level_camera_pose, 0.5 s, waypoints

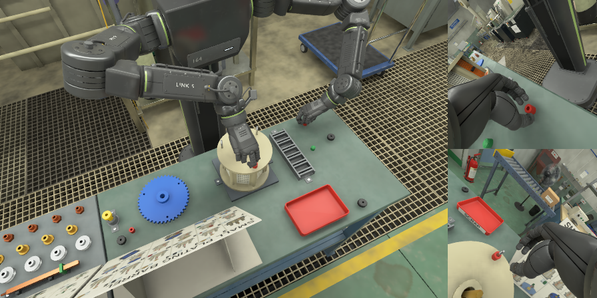R 33 615 394, 0 100 0, 46 0 -89, 24, tips 13 21 105, 20 57 106, 5 58 105, -8 33 55, -18 33 50. L 280 799 672, -1 100 0, 100 1 6, 24, tips 13 -21 104, 20 -58 106, 5 -58 105, -8 -34 56, -18 -33 50. Base. Camera 824, -5 82 57, 100 6 0
R508654348500600500546500411024t500500500i500500500m500500500r500500500l500500500 L570700418499600500600501506024t500500500i500500500m500500500r500500500l500500500 B500500500

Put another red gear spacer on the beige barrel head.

R479660337500600500567500425024 L570702418499600500600501507007t500492500i500512500m500509500r500500499
